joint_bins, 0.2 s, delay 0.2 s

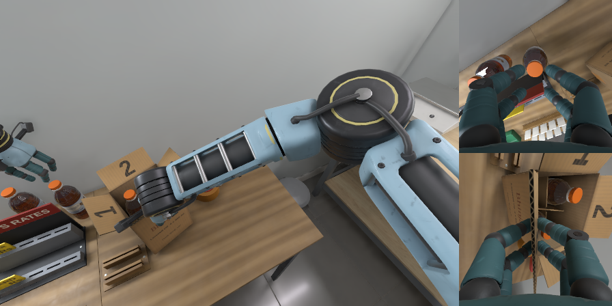R joints 103 -11 -114 95 -108 51 -107, 387 189 258, 33 32 -89, 64 61 46, 0, tips 18 -6 130, 19 8 131, -19 8 131, -19 -6 130. L joints 87 75 -97 69 -87 74 -100, 493 556 260, 10 0 -99, -6 -100 0, 26, tips 19 21 131, 19 -21 131, -19 -21 131, -19 21 131. Torso joints 901. Base. Head 0 48. Camera 136 5 750, 67 0 -75, 0 -100 0

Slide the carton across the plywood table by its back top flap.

132 136 127 149 119 134 148 0 128 128 128 128 128 128 128 128 128 128 128 128 128 128 128 128 128 128 128 59 128 128 128 128 128 128 128 128 128 128 128 128 128 128 128 128 128 128
